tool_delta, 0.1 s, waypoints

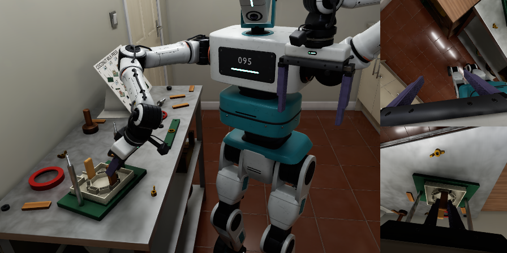R -273 540 785, -55 79 28, -44 1 -90, 25. L 266 337 682, 0 100 0, -78 0 63, 128. Base. Camera 641, -3 46 89, 100 7 0

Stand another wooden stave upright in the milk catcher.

R502500503500500500490 L500500500500500500500 B499500500
